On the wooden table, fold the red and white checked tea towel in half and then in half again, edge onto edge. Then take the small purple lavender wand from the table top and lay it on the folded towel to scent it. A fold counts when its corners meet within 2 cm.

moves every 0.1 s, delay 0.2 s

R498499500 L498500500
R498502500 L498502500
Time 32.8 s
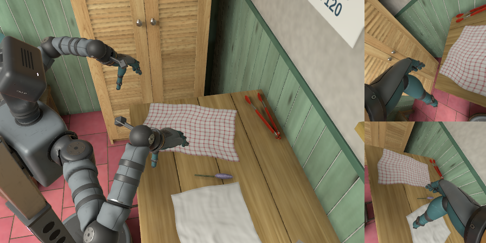C548 R484702396500600500561500579096t515488623i521606624m504606625r487607622l472604602e448681320 L445701484500600500439500421096t515512623i521394624m504394625r487393622l472396602e373673497

R499508500e501508501 L499508500e501509500
R499516499e501517501 L499516500e501517499
R499522499e501523500 L499522499e501523500
R498524500e499521499 L498524499e500523501
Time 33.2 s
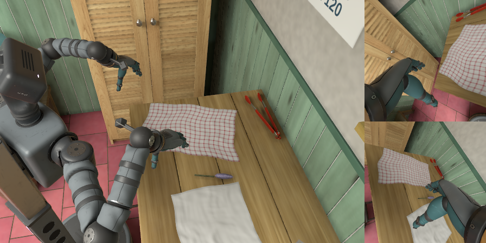C548 R484706396500600500561500579096t515488623i521606624m504606625r487607622l472604602e448685320 L445706485500600500439500421096t515512623i521394624m504394625r487393622l472396602e373677497

R498521500e499518500 L498522500e500521500
R498520500e500520500 L498521500e500521500
R499521500e501522501 L498520500e501522500
R499521500e501522501 L499521500e501522500
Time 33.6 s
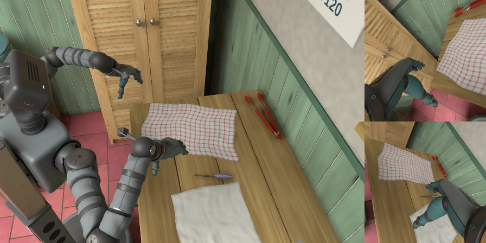C548 R484717396500600500561500579096t515488623i521606624m504606625r487607622l472604602e448694319 L445716484500600500439500421096t515512623i521394624m504394625r487393622l472396602e373687497

R499518500e503522501 L499518500e501520499
R498511499e504518502 L498511500e501515499
hold
R498500500 L499500499
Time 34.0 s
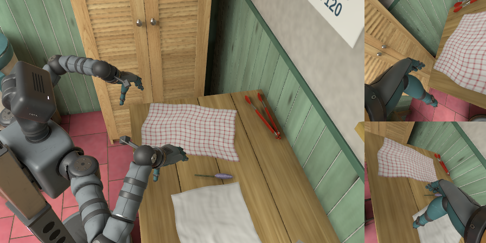C548 R484725396500600500561500579096t515488623i521606624m504606625r487607622l472604602e448703320 L445724485500600500439500421096t515512623i521394624m504394625r487393622l472396602e373695497

hold
hold
hold
R499501507500504500500t500504501i500497501m500496500r500496500l500497502 L505502502500504500500t500497501i500503501m500504500r500504500l500503502
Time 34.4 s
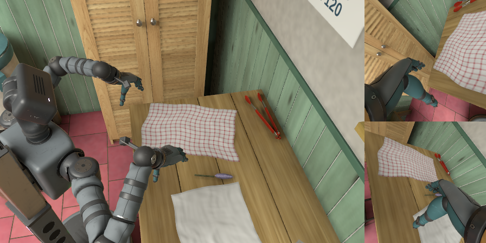C548 R484725396500600500561500579096t515488623i521606624m504606625r487607622l472604602e448704320 L445724484500600500439500421096t515512623i521394624m504394625r487393622l472396602e373695497

R499503514500508500500t500509501i500491501m500491500r500491500l500493504 L513503504500509500500t500491501i500509501m500509500r500510500l500507504
R499504520500511500500t500510501i500489501m500488500r500488500l500491504 L519504507500512500500t500488501i500511501m500512500r500512500l500509504
R499504524500513500500t500512500i500488500m500488500r500488500l501491504 L522505508500515499500t500488500i500512500m500512500r500512500l501509504
R500504527500514499500t500512500i500489500m500488500r500488500l501492503 L523506507500516499500t500489500i500511500m500512500r500512500l501508503
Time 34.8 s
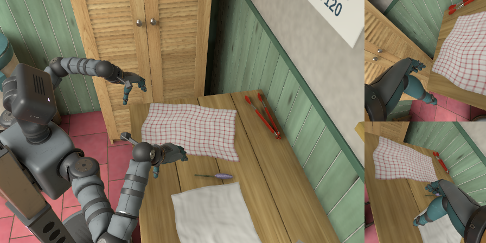C548 R484726402499600500569501572086t515496624i521596626m504598625r488598622l472598606e454701323 L451725486499600500430499428086t515503625i521404626m504402625r488403622l472402606e375697497

R500505528500515499500t500512500i500489500m500488500r500488500l500491502 L524505507500516499500t500488500i500511500m500512500r500512500l500509502
R500505528500515500500t500513500i500489500m500488500r500488500l500487501 L524505506500517499500t500487500i500511500m500512500r500512500l500513501
R501505528500515500500t500512500i500489500m500488500r500488500l500487500 L523505506500517499500t500488500i500511500m500512500r500512500l500513500
R502505528501515500500t500510500i500489500m500489500r500489500l500489500e538531562 L521505506501516499500t500490500i500511500m500511500r500511500l500511500
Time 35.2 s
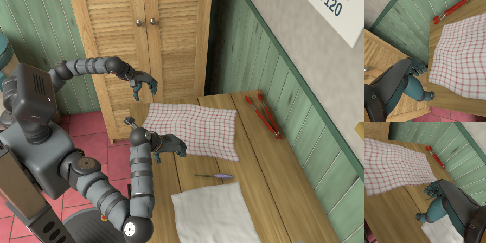C548 R485728414500600499583500556056t515511624i521582626m504582625r488582622l472584609e472705339 L462728490500600500415500448056t515489624i521418626m504418625r488418622l472416609e379700495

R501504527501514500500t500507500i500495500m500495500r500495500l500494500e525516551 L519505505501515499500t500492500i500505500m500505500r500505500l500506500
R500504526500513500500t500502500i500496500m500496500r500497500e515496539 L518504504500515500500t500498500i500504500m500504500r500503500
R501504525499513500500t500499500i500499500m500499500 L518504504500515500500t500501500m500501500
R503506525500513500500t500505499i500495499m500497499 L518506504500514499500t500495499i500506499m500503499
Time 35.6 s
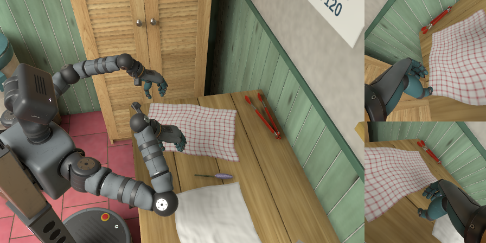C548 R486730426500600500593500536037t515521624i521573626m504573625r488573622l472574609e485712361 L472730492499600500405499470037t515479625i521427626m504427625r488427622l472426609e385702492

R504509525500512499500t500501500i500498500m500499500 L517510504500514499500t500498500i500502500m500501500
R503511525500512499500t500508498i500495499m500498499e503486525 L516512504501514500500t500492498i500504499m500502499e518500482
R502515522500511500500t500499500i500501500m500501500e501489523 L513515503501512500500t500501500i500498500m500499500e518498482
R502516518500509500500i500502500e501495519 L510514503500510499500e517500482
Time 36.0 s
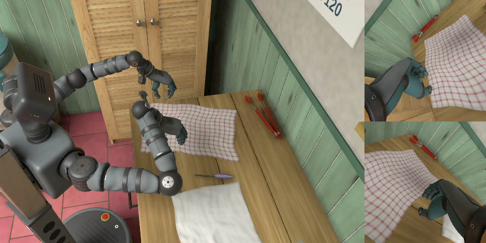C548 R489734438500600500599500517031t515524624i521569625m504570625r488572622l472574609e487706374 L480735494499600499400499492030t515476624i521431625m504430625r488428622l473426609e393703486

R502515515500507500500t500497501m500501501e500497517 L508514502500509499500m500499501e519501480
R501511511500505500500e501497513 L505512501501506499500e517501482
R500505505501503500500 L501505500501503499500
hold
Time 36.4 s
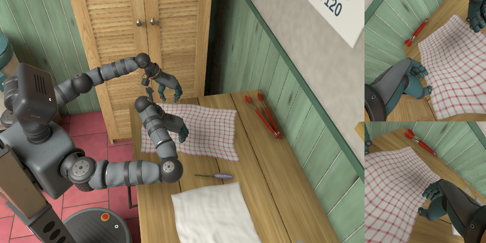C548 R490741445500600499600500506034t515523624i521571625m504571625r488572622l472574609e487704381 L485741495500600500400500505033t515477624i521429625m504429625r488428622l473426609e399703478

L496499498500500500500
hold
hold
hold
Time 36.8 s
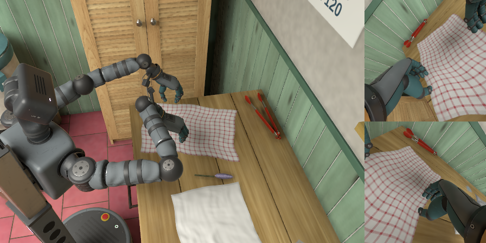C548 R490741445500600500600500504033t515523624i521571625m504571626r488572622l472574609e487704381 L486741495500600500400500506033t515477624i521429625m504429626r488428622l473426609e400703478

hold
hold
R497499499
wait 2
R498501500 L497502499
R498511500e500501500 L497512499
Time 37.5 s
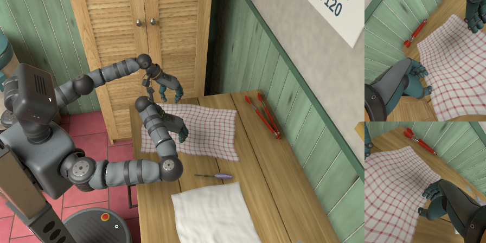C548 R490741445500600500600500505033t515523624i521571625m504571626r488572622l472574609e487704381 L486741495500600500400500505033t515477624i521429625m504429626r488428622l473426609e400703478

R498522500500500499500e500501499 L497522498500500499500
R499524500 L496525499
R499521500500500499500 L496522499500500499500e495511506
R498517499 L497517499
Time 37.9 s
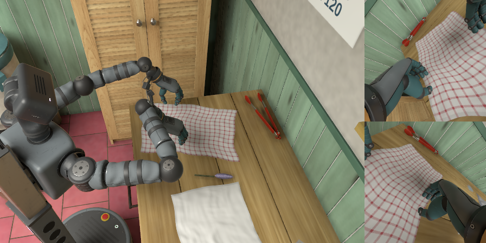C548 R490747445501600500600499505033t515523624i521571625m504571626r488572622l472574609e487705381 L485747495500600500400500506033t515477624i521429625m504429626r488428622l473426609e398708481

R498512499 L498511499500500499500
R499506499 L497506499
hold
L497501499
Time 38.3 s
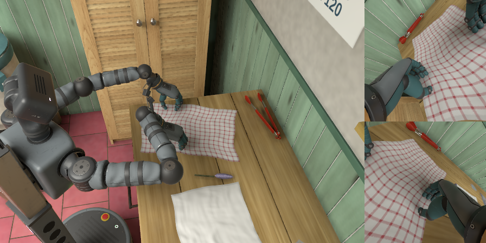C548 R490754445501600500600499505033t515523624i521571625m504571626r488572622l472574609e487707380 L486754495502600500400502506033t515477624i521429625m504429625r488428622l473426609e396710482

R499500500
Lt500501501
R499502500 L498502499
R499503500 L498503499
Lt500502500
R499503500 L498504500
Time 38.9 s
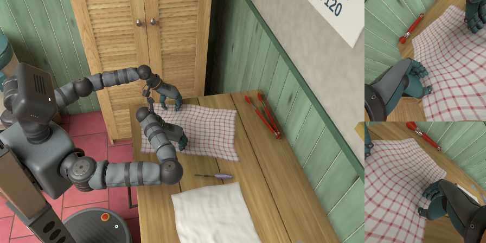C548 R490754445501600500600499505033t515523624i521571625m504571625r488572622l472574609e487708380 L485754495502600500400502505032t515476624i521429625m504429626r488428622l473426609e397710482

hold
hold
R495503497499498499500 L492503496500498500500t501503501
R492503493500496499500 L486503492500496500500
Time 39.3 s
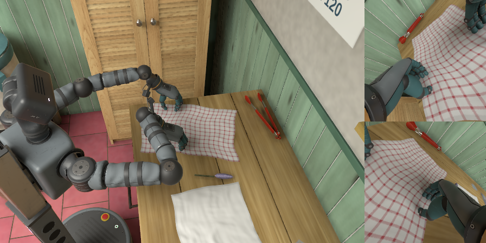C548 R490754445501600500600499504034t515522624i521571625m504571625r488572622l472574609e487708380 L485754495502600500400502506033t515476624i521429625m504429625r488428622l473426609e397710482

R489503490500495500500 L480504490500496500500
R488503488499495500500t498498501 L478504488500495500500
R487503488499495500500t498497501 L477504487499495500500t502505501e477496517
R487503489499495500500t497496501 L478504487499495500500t502506501
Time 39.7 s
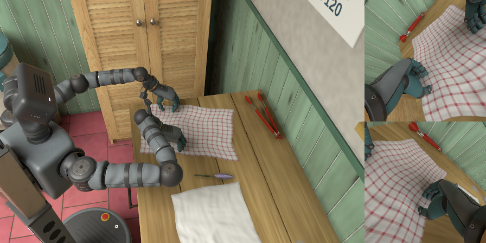C548 R487754442501600501599499510031t516525624i521571625m504571625r488572622l472574609e487708377 L480754492502600501400502500031t514475624i521429625m504429626r488428622l473426609e387710491

R488503489499494500500t497495501m500500499 L478504487499494500500t502507501
R488503488499494500500t497494501 L478504487500494501500
R487503488499494500500 L478505487500495501500t502507501
R487504489499495500500t498494501m500500501 L478504488499495500500
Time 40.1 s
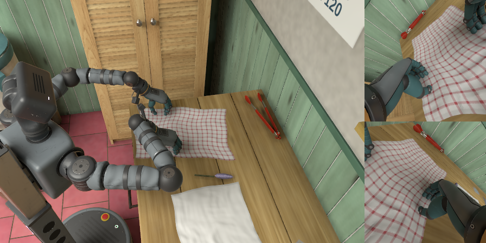C548 R483754438502600501598498518030t516526624i521571625m504571625r488572622l472574609e487707372 L471754487502600500400502492032t515476624i521429625m504429626r488428622l473426609e379707496

R489504491499495500500t498493501m500500501 L480504489499495500500t502507501
R491504492499496500500 L484504491500496501500
R494504495t498492501 L490505495
R496504497t498492501 L496504498500499500500
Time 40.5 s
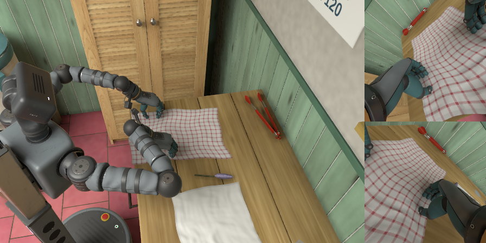C548 R478754434502600501597498525031t515525624i521571625m504571625r488572622l472574609e486708369 L463754482502600500401502485033t515477624i521429625m504429626r488428622l473426609e374706499

R497504498499499500500t498491501
hold
Lt502506502
Rt499491500
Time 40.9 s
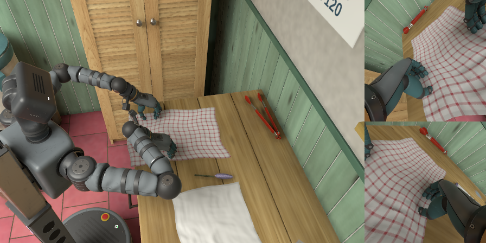C548 R478754434501600501596498526032t514524624i521571625m504571625r488572622l472574609e486708368 L462754481502600500401502483034t515478624i521429625m504429626r488428622l473426609e373706499

R498502498t499489500i500503500m500503500r500502500l500502500 L498503499t502509501i500496500m500497500r500497500l500497500
R499494499t500483500i500508500m500508500r500508500l500507500 L499496499t501516500i500491500m500491500r500491500l500491500
R502485499500501500500t500477499i500513500m500515500r500512500l500513500 L503486501500501500500t501523499i500486501m500486500r500487500l500486500
R510481499500503500500t501488499i500511500r500511500l501509500 L515481505t500515498i500489500r500489500
R519483499500505500500t501500500r500507500l501504500 L527484508500502500500t499502499
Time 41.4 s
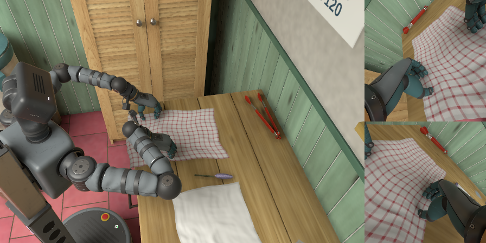C548 R478752433501600500596499526051t514511625i521576625m504576625r488577622l472579609e486707368 L463753481501600500401501484051t517489625i521423625m504423626r488422622l472420609e374705498

R525491499500507500500t501506501m500502500l500502500 L535491510500503500500t498494500
R526498499500507500500 L538497511500503500500
R523502499500506500500t500503500 L535501510500502500500
R518505500500505500500l500501500 L529505508
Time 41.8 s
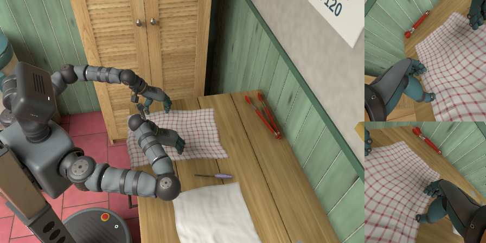C548 R487747433500600500598500518064t515506625i521585625m504586625r487586622l473587609e485706365 L476747485500600500401500487065t515494624i521414625m504415626r487414622l472412609e387704491

R511511500500504500500 L518511505501501499500
R506516500 L509516503
R502515500 L503515502
R500511500 L500512501500500500500
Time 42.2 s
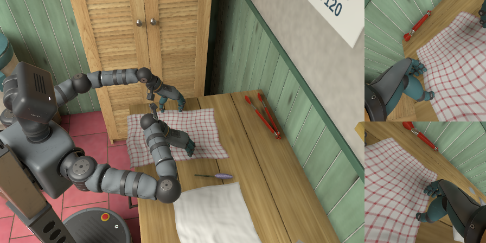C548 R495751433499600500599501511062t515508624i521585625m504586625r487586622l472588609e485708364 L487751489500600500401500489063t515492625i521414625m504415626r487414622l472412609e397708482

R499506500 L499507500
hold
hold
R498495500 L498496499
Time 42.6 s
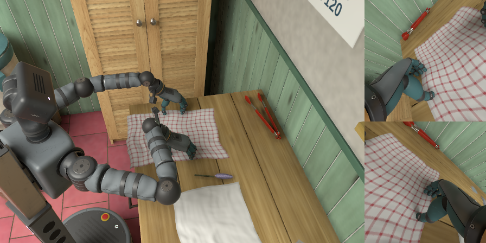C548 R496754433501600500599499511062t515508624i521585625m504586625r487586622l472588609e485709364 L489754489500600500401500489063t515493625i521414625m504415625r487414622l472412609e398709480

R498488499 L497489499
R495489498 L495489497
R491495497500501500500 L491495494
R493503498 L492503496
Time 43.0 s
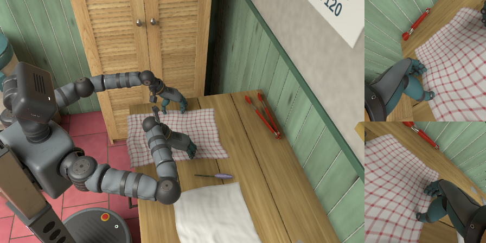C548 R496752433500600500599500511062t515508624i521585625m504586625r487586622l472588609e485708364 L489752489500600500401500489063t515492625i521414625m504414625r487414622l472412609e398708481

R497508500 L496508498
R499510500 L498509499
R499508499 L498508499
R498504499
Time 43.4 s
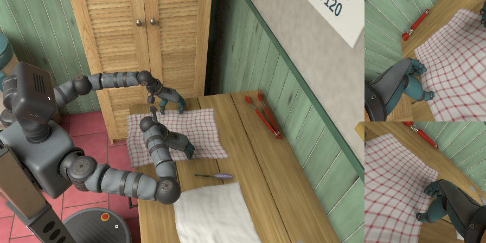C548 R494753432500600500599500510062t515508624i521585625m504586625r487586622l472588609e485709364 L487754488500600500401500489063t515492625i521414625m504414626r487414622l472412609e396709483

hold
Rm500499500 L498504500
Le502499498
Lt501500500
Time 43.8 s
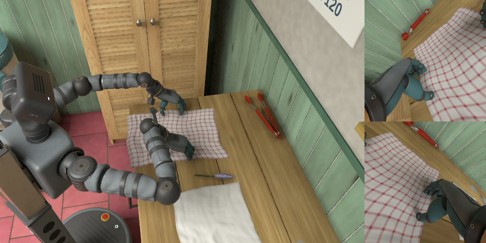C548 R494754432500600500599500510062t515508624i521585625m504586625r487586622l472588609e485709364 L487754488501600500401501489063t515492625i521414625m504414625r487414622l472412609e396709483

Rm500499501
Rt500503500i500497500m500497501r500497500l500497500 Lt500498500i500503500m500502500r500503500l500503500
Rt500505500i500495500m500495500r500495500l500495500 Lt500495500i500506500m500505500r500505500l500506500
R498504500i500495500l500495500 L498505499r500505500
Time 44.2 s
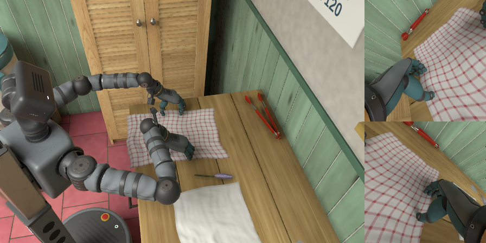C548 R494754432500600500599500510062t515508624i521585625m504586625r488586622l473587609e485708364 L487754488501600500401501489063t515492624i521415625m504415625r488414622l472413609e396709483

Rt500505500i500495500m500495500r500495500l500496500 Li500505500m500505500r500505500l500505500
R499504499t500505500i500495500m500496500r500495500l500495500 Lt500495500i500505500m500505500r500505500l500505500
Rt500505500i500495500m500496500r500495500 L498505500i500505500r500505500l500505500
Rt500505500i500495500m500496500r500495500l500496500 Lt501495500i500505500m500504500r500505500l500505500
